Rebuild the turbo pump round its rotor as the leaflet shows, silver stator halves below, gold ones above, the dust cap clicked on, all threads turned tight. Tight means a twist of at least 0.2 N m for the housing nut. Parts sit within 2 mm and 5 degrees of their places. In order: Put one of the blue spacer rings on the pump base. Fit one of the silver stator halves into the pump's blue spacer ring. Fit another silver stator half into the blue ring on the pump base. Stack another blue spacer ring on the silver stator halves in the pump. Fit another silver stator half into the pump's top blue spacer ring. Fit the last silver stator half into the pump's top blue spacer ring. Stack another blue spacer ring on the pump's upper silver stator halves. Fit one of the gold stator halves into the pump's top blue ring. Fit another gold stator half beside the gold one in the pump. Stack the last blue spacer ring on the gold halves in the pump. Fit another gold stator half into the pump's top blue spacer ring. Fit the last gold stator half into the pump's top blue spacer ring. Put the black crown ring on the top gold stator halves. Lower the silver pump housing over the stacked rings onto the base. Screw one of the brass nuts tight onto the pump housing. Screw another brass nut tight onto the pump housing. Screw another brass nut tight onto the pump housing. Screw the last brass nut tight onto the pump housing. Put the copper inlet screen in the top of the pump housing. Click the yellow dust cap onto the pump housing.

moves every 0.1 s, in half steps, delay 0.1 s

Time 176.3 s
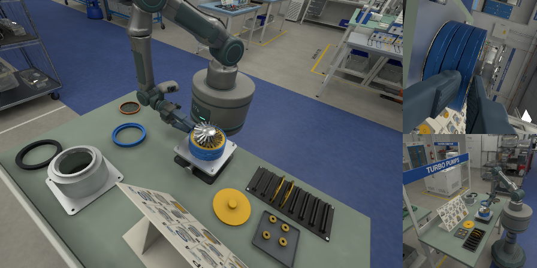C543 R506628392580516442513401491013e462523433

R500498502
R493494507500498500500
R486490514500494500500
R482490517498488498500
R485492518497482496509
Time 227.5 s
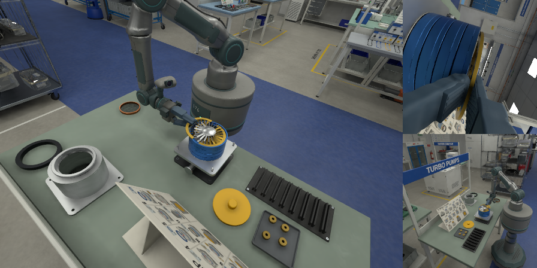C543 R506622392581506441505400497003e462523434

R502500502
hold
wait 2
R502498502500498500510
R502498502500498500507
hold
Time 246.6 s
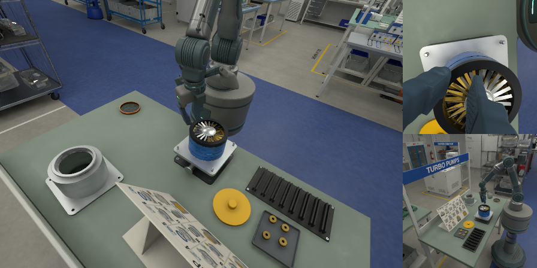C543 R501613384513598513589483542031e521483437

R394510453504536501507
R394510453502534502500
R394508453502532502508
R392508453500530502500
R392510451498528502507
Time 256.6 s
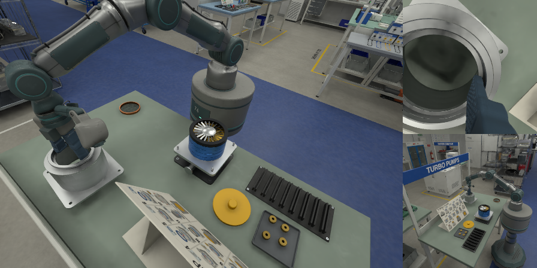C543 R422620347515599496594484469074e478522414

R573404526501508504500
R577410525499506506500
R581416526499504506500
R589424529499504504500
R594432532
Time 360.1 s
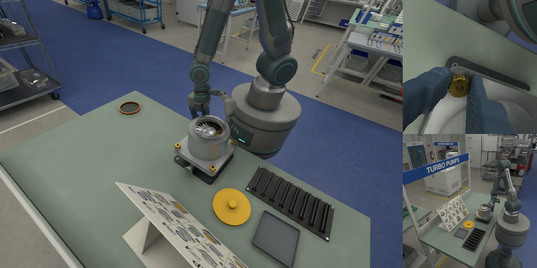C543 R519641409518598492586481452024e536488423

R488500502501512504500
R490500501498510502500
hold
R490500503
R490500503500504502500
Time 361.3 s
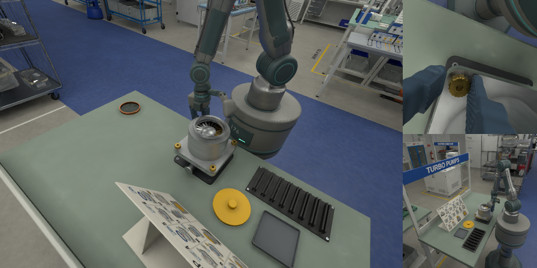C543 R519641409517598491583481447032e536488423

R498482502
R503462504
R494434517500502502500
R480424529500504500500
R445452541499506496500
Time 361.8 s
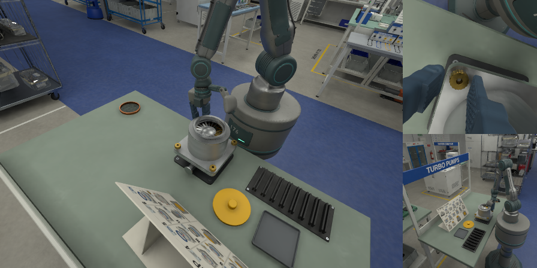C543 R517632411516598491582482446032e548482428

R416492547501508492500
R397520552501508492500
R395526554499506496505
R399524554500504498500
R401524553500504500509
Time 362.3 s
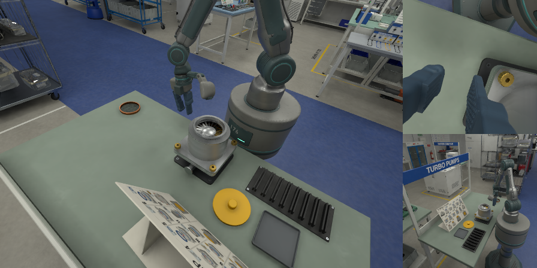C543 R495632423520597488578477442036e531490434

R399524552
R397524552503502504505
R397524552
R399526552503500506503
R397526552501498508500
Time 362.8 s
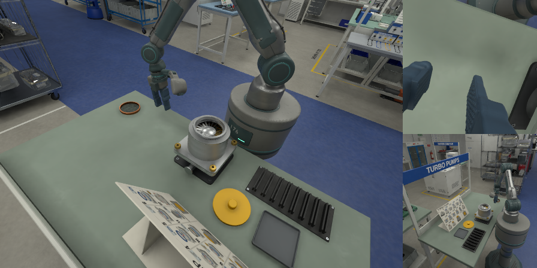C543 R468639436520597488577477440049e514503441

R397524552501496510500
R397524552503496508500
R397524552503496508503
R397524552503494510500
R400522551503494510500
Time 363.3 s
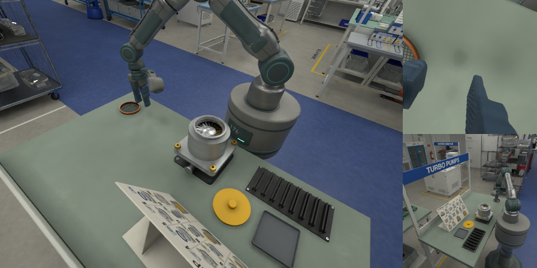C543 R441646449516598490580481443052e501520448

R419518540505496507500
R442514529505496507500
R470506515
hold
hold
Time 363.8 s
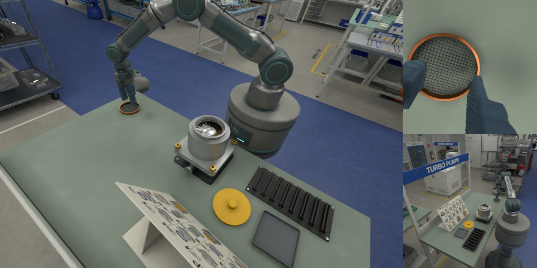C543 R425650457512599493583487445052e496530450

hold
hold
R500516500
R500534498
R502548498
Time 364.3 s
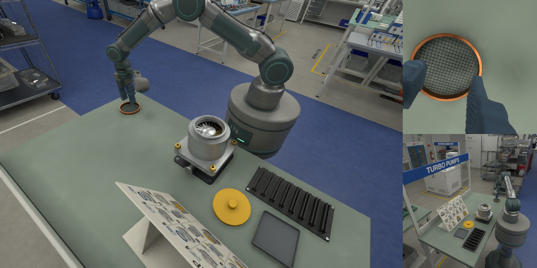C543 R425651457511599494583487445052e495531450

R504544497498500500500
R506536499
R506524499
R508512497
R508502497500500502514
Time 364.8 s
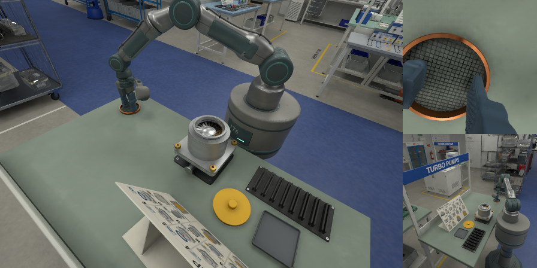C543 R426662457511599493583487445052e492537450

R506502497500500500500
hold
hold
hold
hold
R504480499
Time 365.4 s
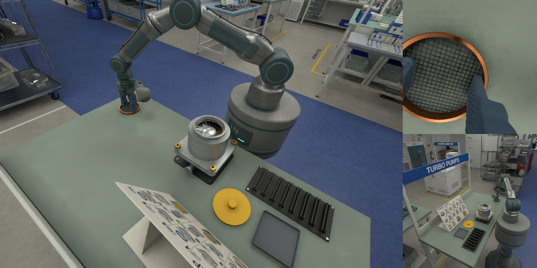C543 R426662456511599493583487445064e493537450

R504458499
R511426494
R522408487
R538400472500502500500
R553406462
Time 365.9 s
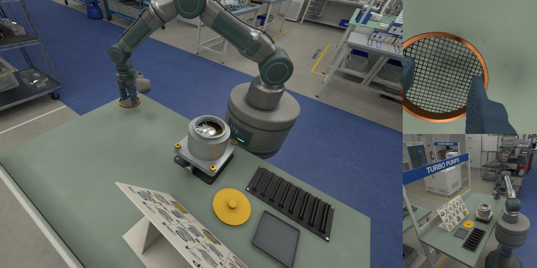C543 R429648455511599493583487445064e497528449

R562410454500504500500
R564414454
R566416454500502502500
R570420451500500502500
R575426446500500502500
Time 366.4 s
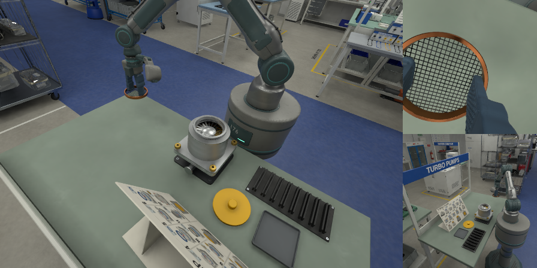C543 R446624442509599493581489443064e516502441

R580434442500498502500
R584446439500496500500
R588454438500494498500
R590464436499494496500
R591470434499492494500
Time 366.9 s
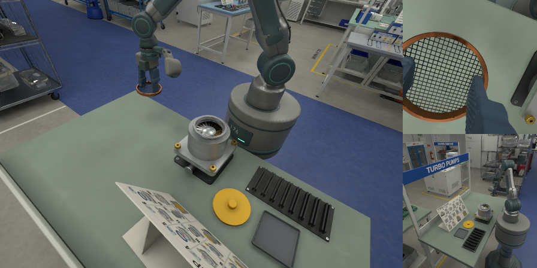C543 R464613428508599494583490445064e532489436

R593476434499490496500
R593476434499488496500
R593478434500486498500
R593478434500486498500
R595482433498484500500
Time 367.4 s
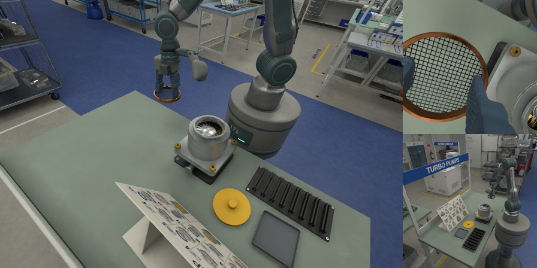C543 R489607410511599495588488455064e552480429

R595484431498482500500
R595488431498480500500
R593490432500480498500
R593496434500478498500
R593500434500478498500
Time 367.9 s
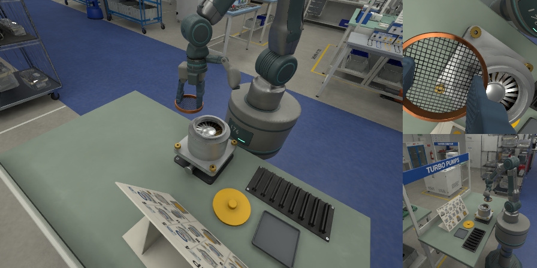C543 R512604393511599497595489471064e568476427

R592506436498476498500
R582510441498478498500
R555524461498484498500
R528534482
R507526495500498498500
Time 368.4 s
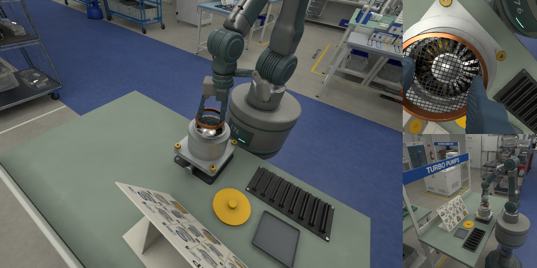C543 R529609381511599499598489485064e571476424

hold
hold
hold
hold
hold
R502504500498500498500
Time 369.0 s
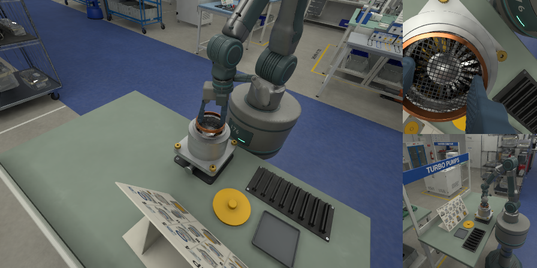C543 R529611381512599499598488486064e569476423

R504510499
R502512500498500500500
R502510502
R502508502
R502508502
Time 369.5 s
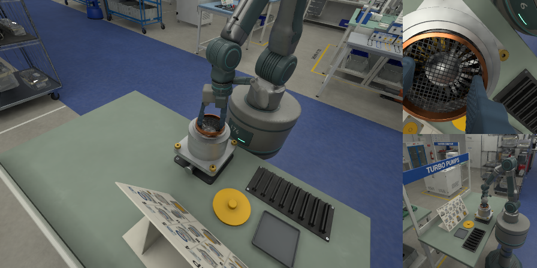C543 R529614380513599498598487486064e567477421

hold
hold
hold
R502502502
R500508502
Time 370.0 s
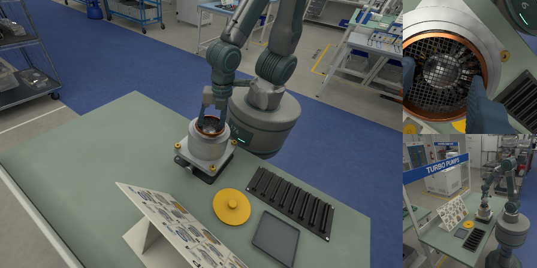C543 R529615380513599498598487486064e567477421

R500512502
R500510502
R502506502
hold
hold
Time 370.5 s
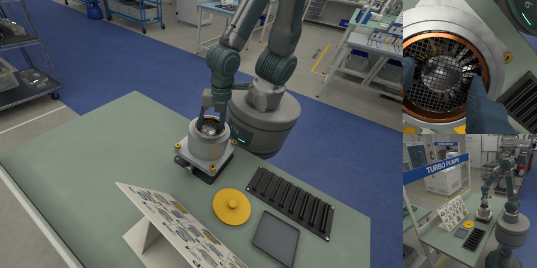C543 R529617380512599498598488486064e565478419

R502500502500500498491
hold
hold
hold
R504498501
R502482502
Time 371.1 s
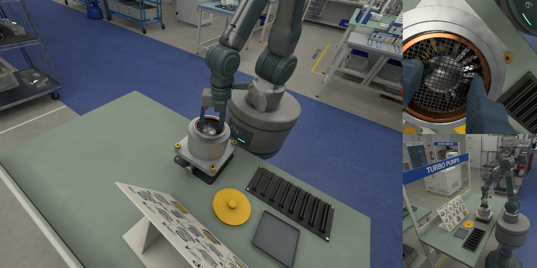C543 R529617380512599498598488486056e565477419

R500460498498500500500
R504434485496496503500
R511422468495492505500
R523444436493488507500
R533478408493484507495
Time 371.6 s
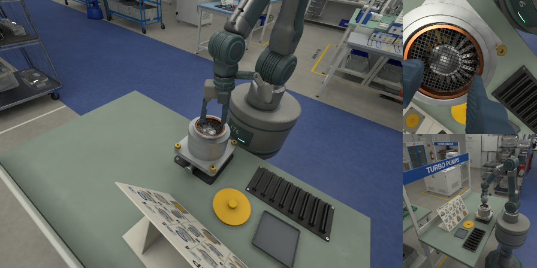C543 R530604376510599496599490489055e575475426

R539510393495482505500
R541524393494482503490
R540538399496484501500
R539550407498488500500
R534566416500492498500
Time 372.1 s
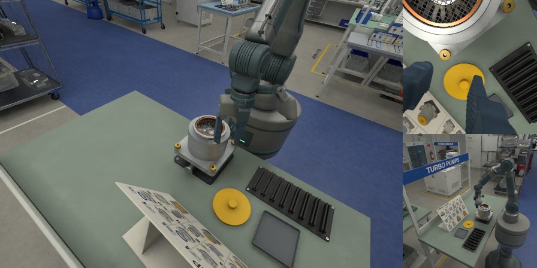C543 R539609350507600494600493504045e570479409

R531578427502496498497
R527590437504498497500
R522598446504502497500
R520602455503504495500
R517600463504504497500
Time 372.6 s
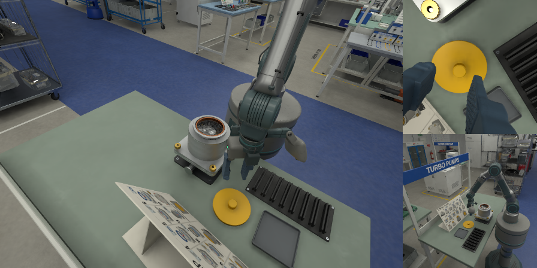C543 R545628334508600498599492506042e564489389

R514582472504504497500
R509560480502504500500
R505530491
R502510500
R500498502
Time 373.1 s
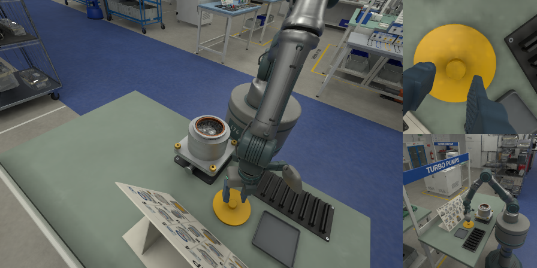C543 R548647326510600502599490502042e561501372

hold
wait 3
R499498504
hold
hold
hold
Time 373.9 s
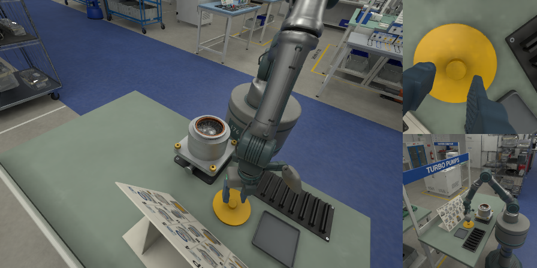C543 R548647327510600501599490502042e560501372

R503514504
R503532506
R503546506
R501548506
R499542504
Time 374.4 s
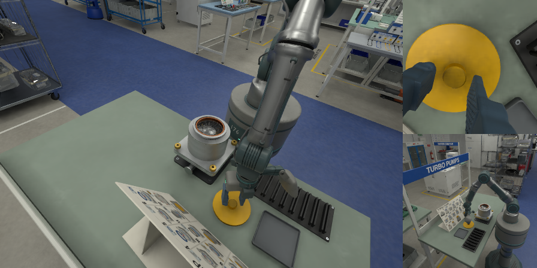C543 R548655327510600501599490502042e559506368

R498530502
R498514502
R498504502
hold
hold
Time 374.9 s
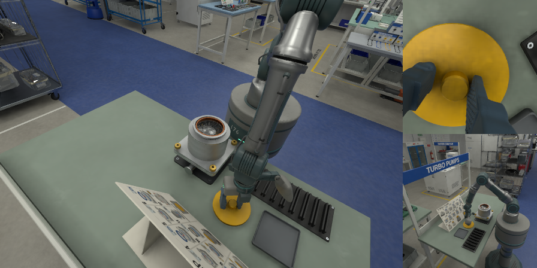C543 R548660327510600501599490503042e557510365

R500496502500500500460
R500496502500500500460
R500496502500500500460
hold
hold
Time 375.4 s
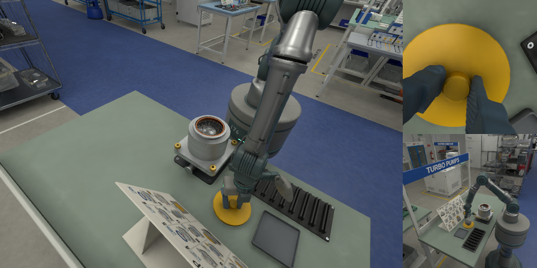C543 R548660327510600501599490502031e557510365

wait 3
R501474504
R501448504
R499416510498500500500
R496398517496498501500
R496386525494498501500
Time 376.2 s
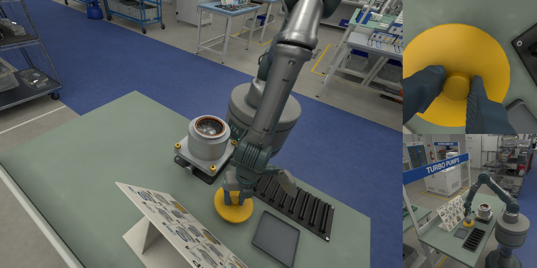C543 R548648328510600500599490503031e561499375

R495386531492498503500
R493388535493498505500
R491390538491498505500
R490392544491498505500
R490398554491500505500
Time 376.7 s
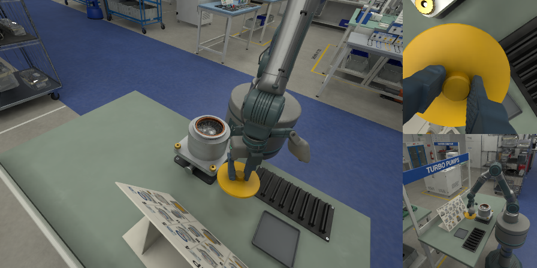C543 R546620336506599492600494505031e569482401

R488408569493504505500
R486420581494508503500
R482440596500512502500
R481464606504516499500
R482494610511518494500
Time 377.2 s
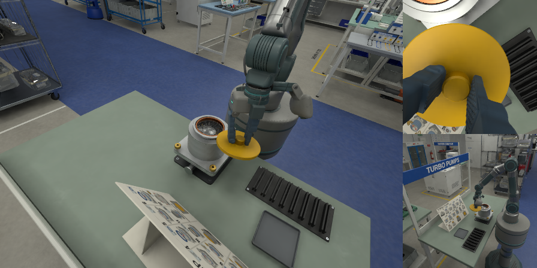C543 R543601353503599486600497501031e578475424

R484518608519518489500
R487530587521514489500
R491530560517510491500
R497518533511506494500
hold
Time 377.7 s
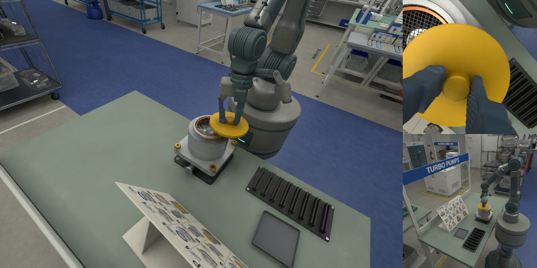C543 R539605376510599498599490486031e578474429

hold
hold
hold
R479502507
R456508515
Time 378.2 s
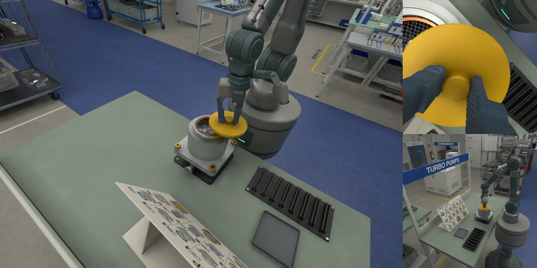C543 R539605377510599499598490486031e577474428

R434512520
R430514521
R450518516
R475522510
R495520505
